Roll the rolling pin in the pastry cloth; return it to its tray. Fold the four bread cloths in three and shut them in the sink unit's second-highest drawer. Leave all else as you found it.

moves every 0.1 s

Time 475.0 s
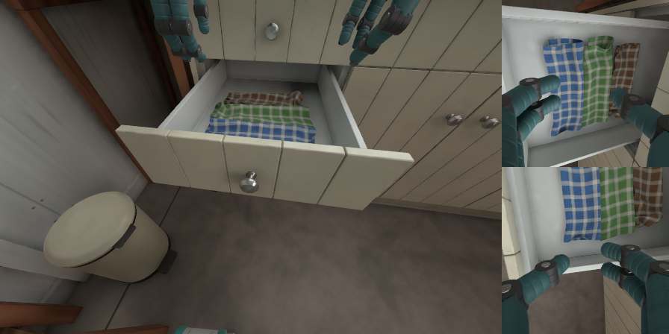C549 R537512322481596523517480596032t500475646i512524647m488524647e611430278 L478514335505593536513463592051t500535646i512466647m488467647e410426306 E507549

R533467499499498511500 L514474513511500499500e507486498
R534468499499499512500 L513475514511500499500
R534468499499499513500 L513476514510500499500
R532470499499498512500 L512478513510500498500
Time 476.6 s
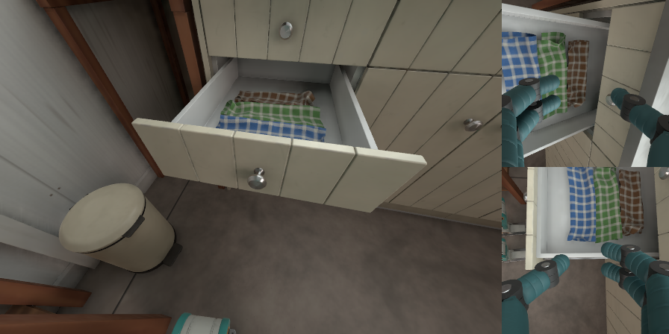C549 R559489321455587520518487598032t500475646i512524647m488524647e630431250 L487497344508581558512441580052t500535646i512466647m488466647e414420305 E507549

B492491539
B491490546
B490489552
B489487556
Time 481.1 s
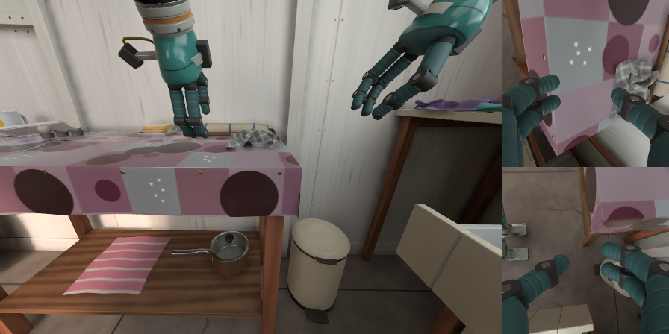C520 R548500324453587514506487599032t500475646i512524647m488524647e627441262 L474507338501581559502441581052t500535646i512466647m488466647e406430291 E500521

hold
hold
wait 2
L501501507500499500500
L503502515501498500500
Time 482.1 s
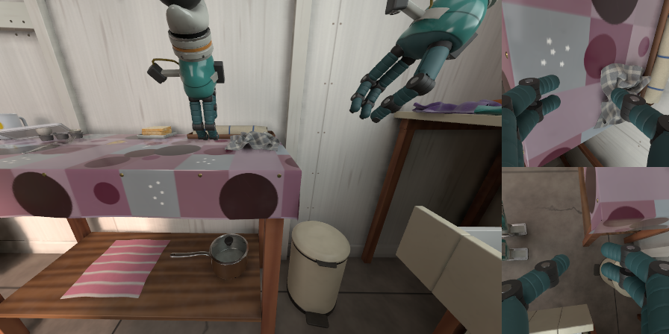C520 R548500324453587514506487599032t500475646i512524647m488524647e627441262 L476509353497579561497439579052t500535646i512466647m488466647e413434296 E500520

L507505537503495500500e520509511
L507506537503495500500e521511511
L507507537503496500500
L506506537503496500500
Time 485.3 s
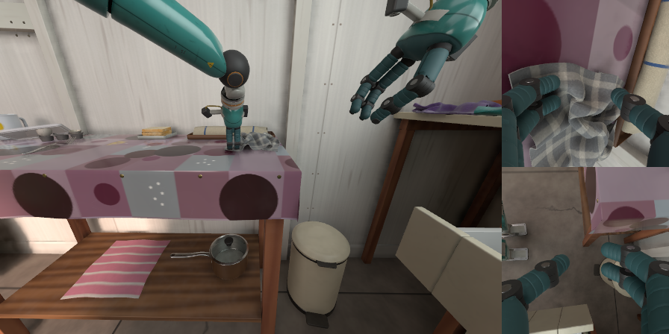C520 R548500324453587514506487599032t500475646i512524647m488524647e627441262 L482525393489574566488433573051t500535646i512467646m488467647e438455307 E500520

L500500500
hold
Li500498500m500498500
Lm500499500
Lm500499500
Lm500499500
hold
L499500499i500498501
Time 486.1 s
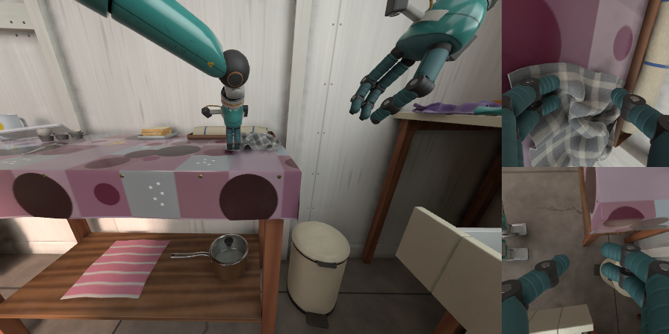C520 R548500324453587514506487599032t500475646i512524647m488524647e627441262 L482525393489574566488433573052t500535646i512467646m488467647e438455307 E500520

L499501497
L499501494500501500500
L499502492500502500500
L499502490500503500500
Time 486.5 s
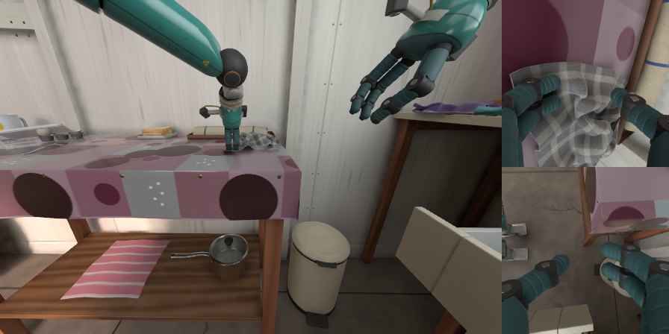C520 R548500324453587514506487599032t500475646i512524647m488524647e627441262 L482525390490574566490433573051t500535646i512467647m488467646e436454306 E500520

L498502487500503500500i500497500
L498502486499503500500i500496500
L498502487499503500500
L498501487500503500500m500498500
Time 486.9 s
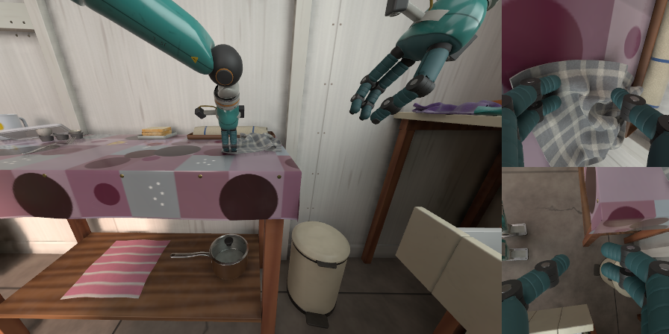C520 R548500324453587514506487599032t500475646i512524647m488524647e627441262 L481525385494574567493433574051t500535646i512467646m488467646e431452306 E500520

L498502486500503500500
L498502486500503500500i500495501
L498502486500503500500m500497501
L498502486500503500500
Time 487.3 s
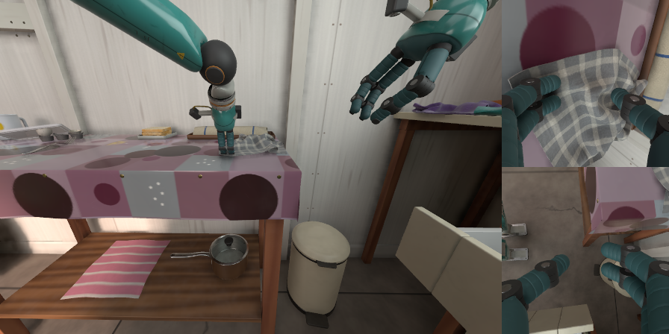C520 R548500324453587514506487599032t500475646i512524647m488524647e627441262 L481525379496574567496433574051t500535646i512467647m488467646e426450305 E500520

L497502487499503500500
L498502487499503500500i500494500
L498502486500503500500m500497500
L498502486
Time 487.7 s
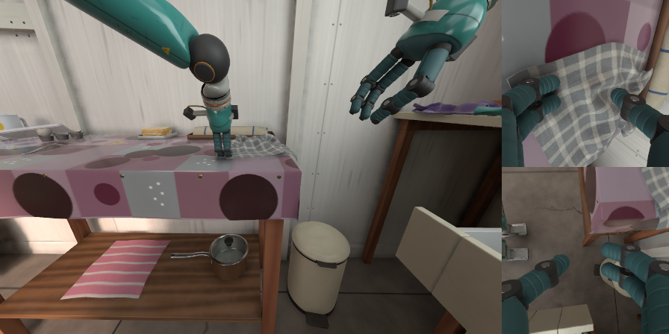C520 R548500324453587514506487599032t500475646i512524647m488524647e627441262 L480525373500574567500433574052t500535646i512466646m488467647e422448303 E500520

L497502486500501500500m500497500
L498502486
L498502487
L498502487
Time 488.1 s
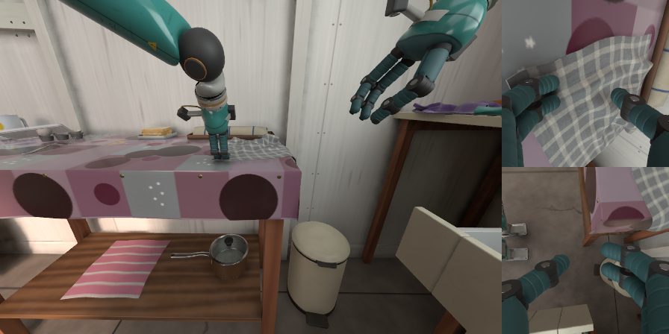C520 R548500324453587514506487599032t500475646i512524647m488524647e627441262 L479525367500574567500433574052t500535646i512466646m488466647e419448302 E500520

L498502486
L498502486i500495501m500497500
L498502486
L498502487
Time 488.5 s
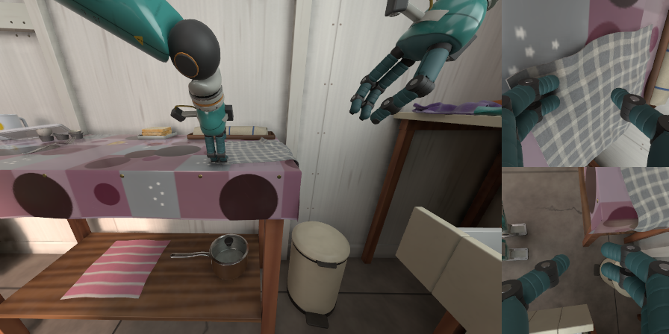C520 R548500324453587514506487599032t500475646i512524647m488524647e627441262 L479524361500574567500433574052t500535646i512466646m488466646e416447301 E500520

L498502487
L498502486
L498502486m500498501
L498502486
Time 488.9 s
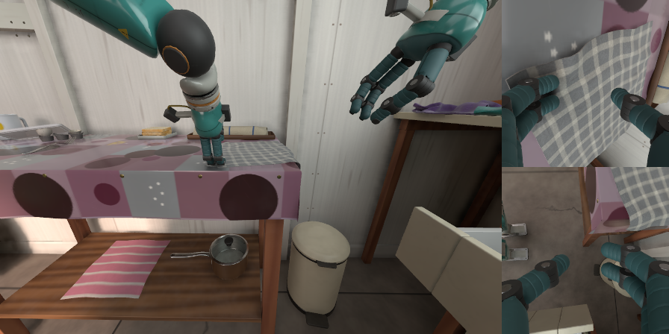C520 R548500324453587514506487599032t500475646i512524647m488524647e627441262 L478524355500574567500433574053t500535646i512466647m488465647e414447301 E500520

L498502486
L498502487
L498502487499500500500m500498500
L498502488
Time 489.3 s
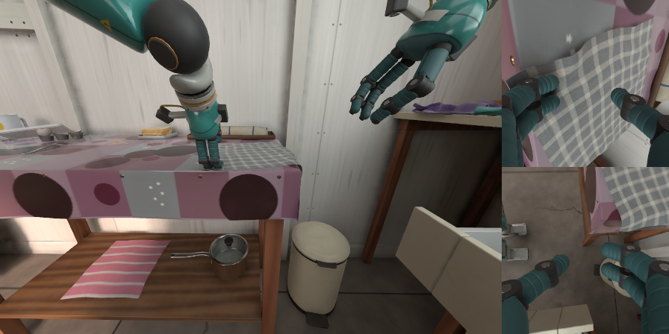C520 R548500324453587514506487599032t500475646i512524647m488524647e627441262 L477524350500574567500433574053t500535646i512465647m488466647e412447300 E500520

L498502489
L499502492i500496501
L499502495
L499501497
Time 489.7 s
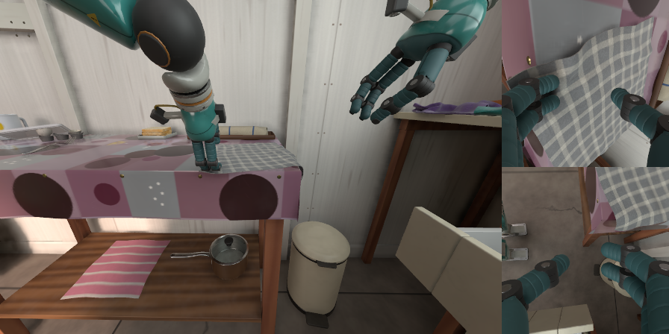C520 R548500324453587514506487599032t500475646i512524647m488524647e627441262 L477524347500574567500433574052t500535646i512466647m488466647e411447300 E500520

hold
Lm500499500
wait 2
L499502500i500497500
L498502500500501500500
L495501500500502500500
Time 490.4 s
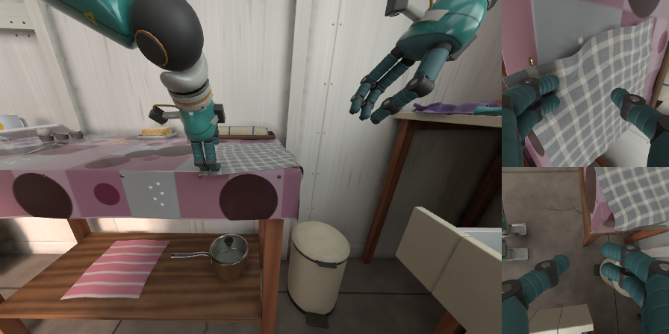C520 R548500324453587514506487599032t500475646i512524647m488524647e627441262 L477524346501574567500433574052t500535646i512466647m488465647e411447299 E500520

L492501501500502500500
L489502501500502500500
L488502501500503500500m500501500
L488501501500503500500
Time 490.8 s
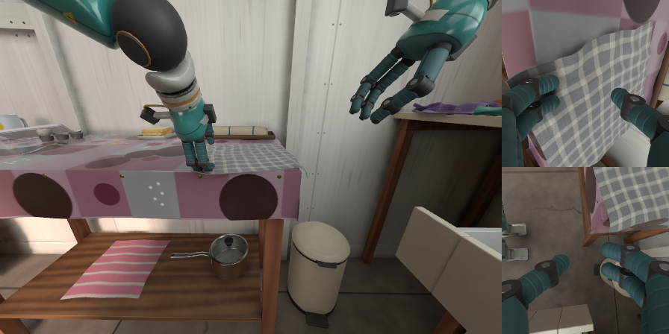C520 R548500324453587514506487599032t500475646i512524647m488524647e627441262 L473524346503574567503433574052t500535646i512466647m488466647e406447297 E500520

L488501501500503500500
L488502500500503501500
L488502500500503500500
L488501501500503500500
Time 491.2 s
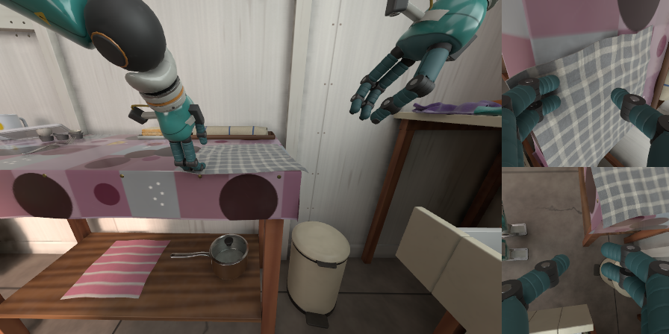C520 R548500324453587514506487599032t500475646i512524647m488524647e627441262 L468525346506574566507433574052t500535646i512466647m488467647e400447294 E500520

L487501501500503500500m500499500
L487501501500503500500
L488501500500503500500
L489502500500503500500
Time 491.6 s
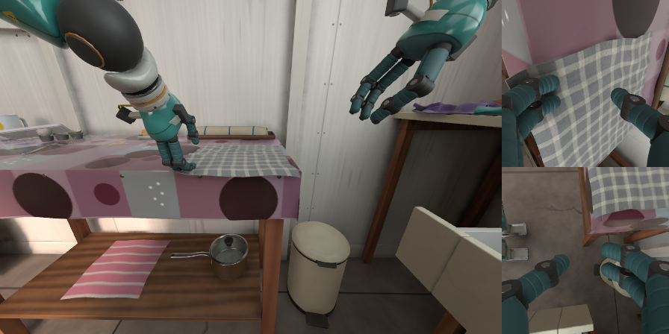C520 R548500324453587514506487599032t500475646i512524647m488524647e627441262 L463525347509575566510433574052t500535646i512466647m488466647e394446290 E500520

L491501501500503500500
L493501501
L495501501501501500500
hold
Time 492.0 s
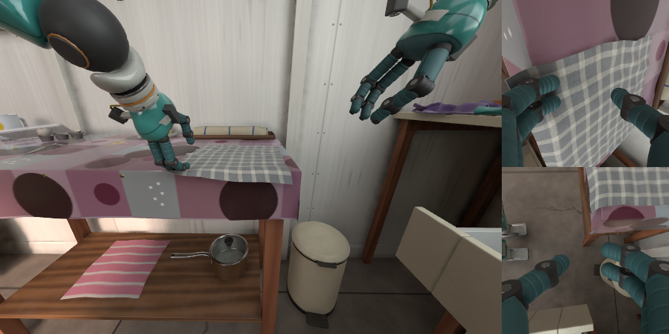C520 R548500324453587514506487599032t500475646i512524647m488524647e627441262 L460525347511574566512433573052t500535646i512466647m488466647e391447287 E500520

hold
hold
R496502501502500499500t500494500i500506500m500506500 L499499500
R492504502505501499500t500490500i500510500m500510500 L498497499
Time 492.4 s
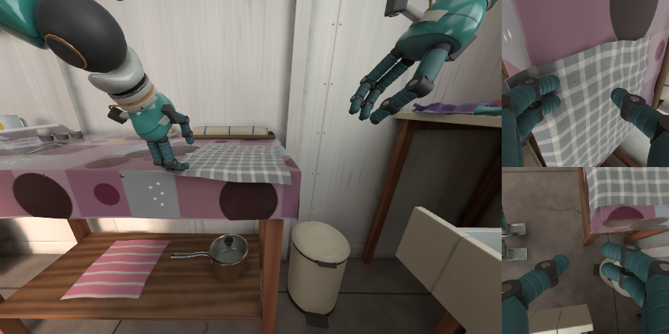C520 R548501324453587515506486599034t500474646i512525647m488525647e627441262 L459524347511574566513433573052t500535646i512466647m488466647e390447287 E500520

R487507503508501498500 L498495498500499500500
R483510503511501496500 L499493496
R479512504512502494500 L499494493501497500500i500502500
R478512505513503493500 L499497490501495500500
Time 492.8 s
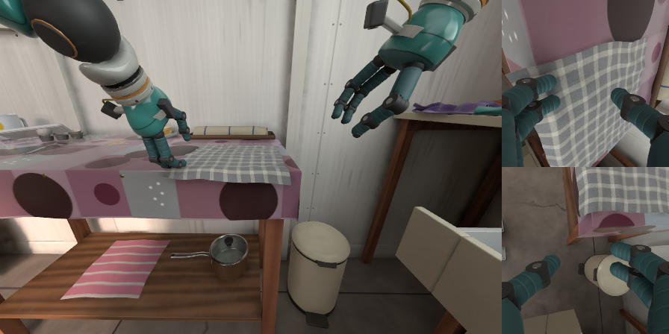C520 R541505326459586529507471596051t500465646i512533647m488534647e624441266 L458522345509574567511433573053t500535646i512463647m488466647e389446286 E500520

R478513505513504492500 L499500487501495500500
R478514505513504492500 L499500486502495500500
R477514505513504492500e475500531 L498500486502494499500e503501502
R477514506513504492500 L499501487502494499500
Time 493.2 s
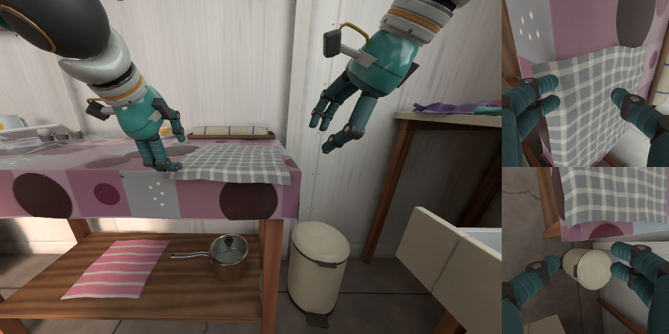C520 R531511329471583548508453588051t500465646i512534647m488534647e616441278 L458522339504572569504431572053t500535646i512465647m488466647e390446286 E500520

R479515506512504491500 L499504489502495500500
R480516506510504491500 L499508492501497500500
R481517506509504492500 L500512495
R483517505508504492500 L500514497500499500500
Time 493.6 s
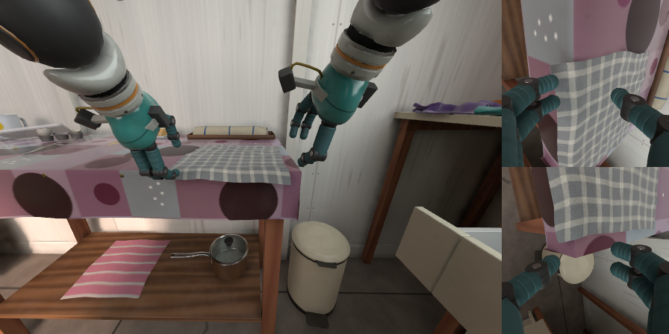C520 R523517331484578560506440580051t500465646i512534647m488534647e601445292 L457524335501571571501429571053t500535646i512465647m488466647e391449288 E500520

R484518504507504492500e462510525 L500515499
R485518504506503492500 L500514500
R488516503505502494500 L499511502
R493515502503501496500 L500508505
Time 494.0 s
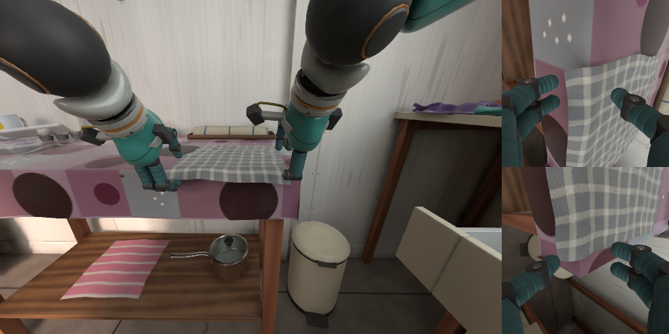C520 R516525334497572569502431572051t500465646i512534647m488534647e585451301 L457531335500571571500429571053t500535646i512465647m488466647e392453290 E500520

R496513501502501497500 L501505507e502501502
R497512500501501498500 L500504508e503499502
R497510500501501499500 L500503507
R499508500 L500502504
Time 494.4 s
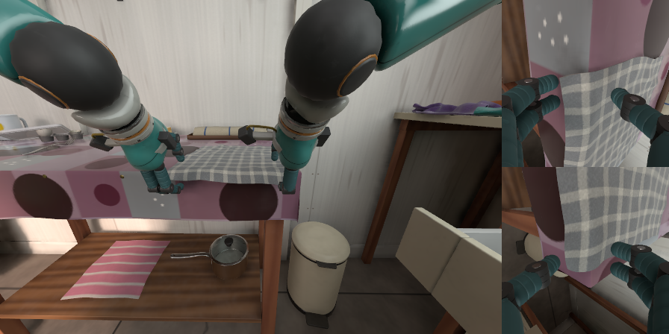C520 R515531334500571571501429571051t500465646i512534647m488534647e580455304 L457533338500571570500430571053t500535646i512465647m488466647e393454291 E500520

R500502501500500499500 L501499502
R500501500 L500500501
hold
hold
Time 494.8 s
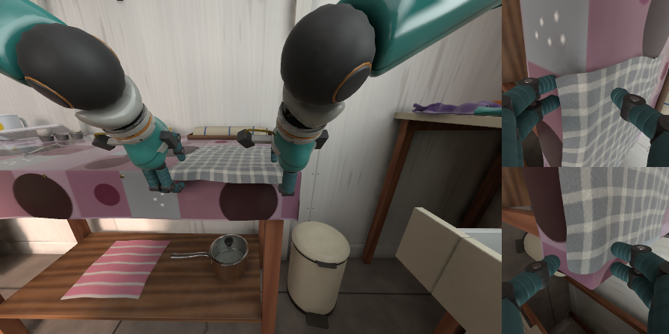C520 R515531334501571571500429571051t500465646i512534647m488534647e580456304 L457533339500571571500429571053t500535646i512465647m488466647e393454291 E500520

hold
R500502500
R500503500
R500503500
R500503500
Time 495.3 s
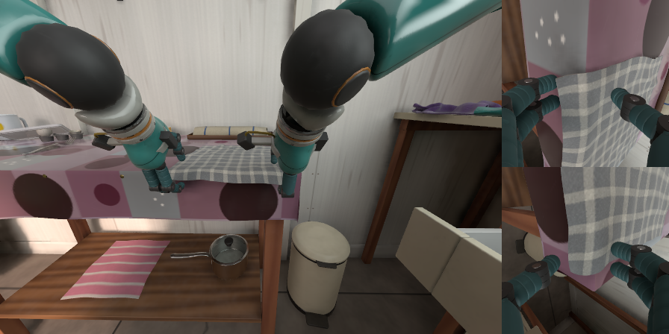C520 R515532334501571571500429571051t500465646i512534647m488534647e580456304 L457533339500571571500429571053t500535646i512465647m488466647e393454291 E500520

R500504499
R500504499
R500503500
R500503500
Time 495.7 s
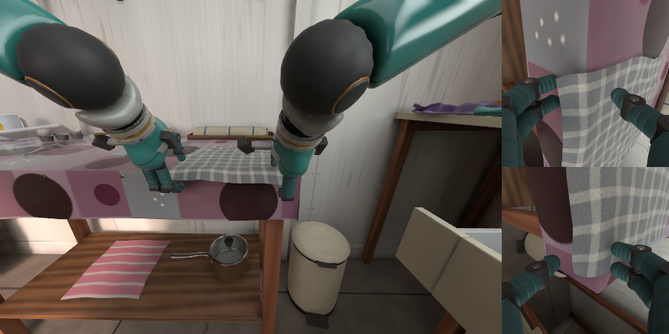C520 R515534334501571571500429571051t500465646i512534647m488534647e579458304 L457533339500571571500429571053t500535646i512465647m488466647e393454291 E500520

R500504500
R500504500
R500503500
R500503500
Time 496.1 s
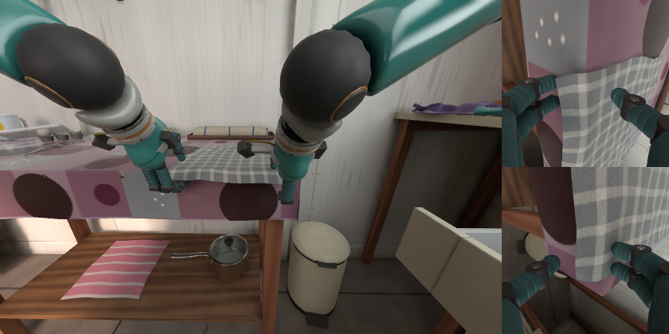C520 R515535334501571571500429571051t500465646i512534647m488534647e579459304 L457533339500571571500429571053t500535646i512465647m488466647e393454291 E500520

R500503501
R500500500
hold
hold
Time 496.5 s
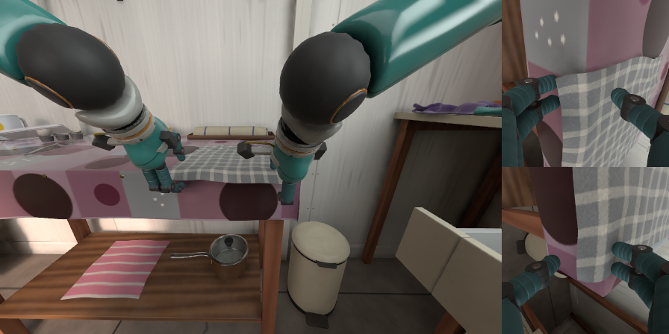C520 R515536334501571571500429571052t500465646i512535647m488534647e579459304 L457533339500571571500429571053t500535646i512465647m488466647e393454291 E500520

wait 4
R500500501
R500501503i500499499
R500501504
R500500504
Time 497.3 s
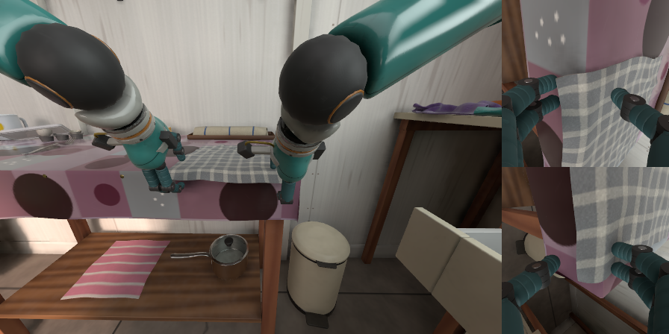C520 R515536335501571571500429571052t500465646i512534646m488534647e579459304 L457533339500571571500429571053t500535646i512465647m488466647e393454291 E500520

R500501504i500499500
R500501504
R500501503
hold
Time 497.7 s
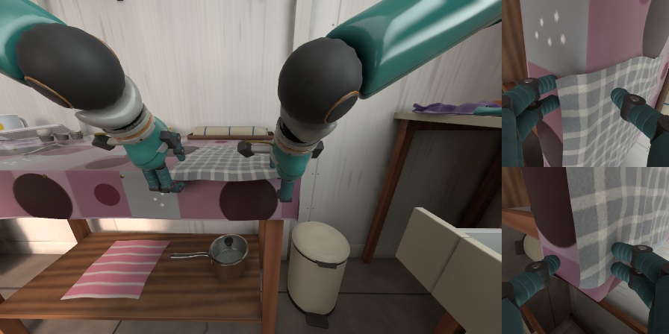C520 R515536336501571571500429571052t500465646i512534646m488534647e579459304 L457533339500571571500429571053t500535646i512465647m488466647e393454291 E500520

R501500502i500499501m500499500
hold
R500501501
hold
hold
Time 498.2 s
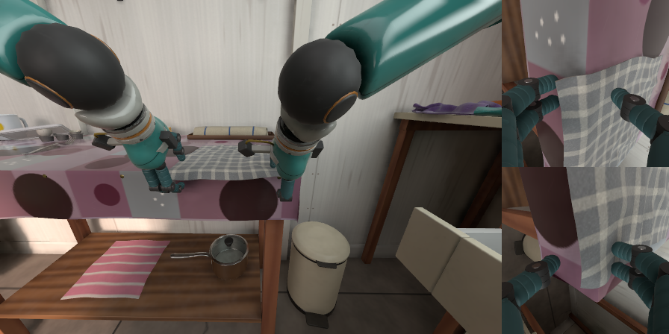C520 R515536337501571571501429571052t500465646i512534647m488534647e580459304 L457533339500571571500429571053t500535646i512465647m488466647e393454291 E500520

R500500500
R500498499 L501500501
R500496500 L502500502
R499494502 L502499502
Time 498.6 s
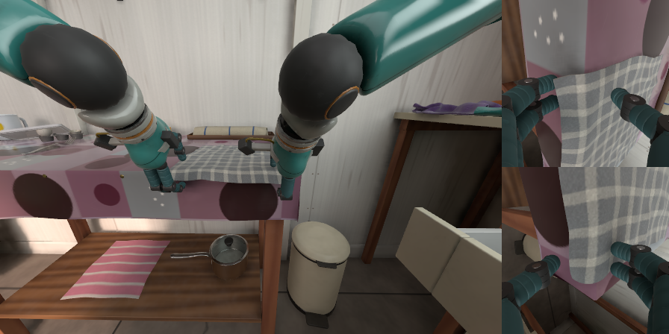C520 R515535337501571571500429571051t500465646i512533647m488534647e580459304 L458533339500571571500429571053t500535646i512465647m488466647e394454291 E500520

R499494504i500500499 L501499502500501500500
R500496507 L501500503
R500497508i500501500 L500500503
R500498506
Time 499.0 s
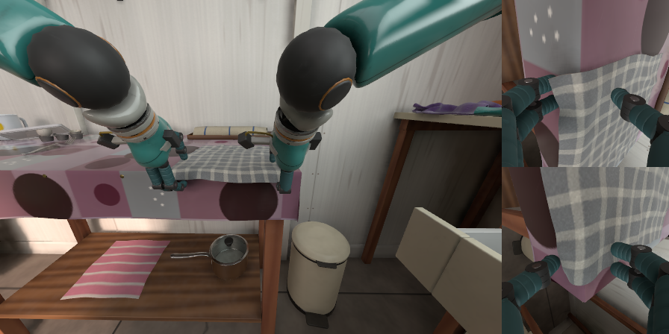C520 R515533339501571571500429571051t500465646i512533646m488534647e580458304 L458533340501571571501429571053t500535646i512465647m488466647e394454291 E500520

R500499503
hold
hold
R501498500t500505500i500495500m500495500 L500498500t500495500i500506500m500505500
R501495500 L500496500
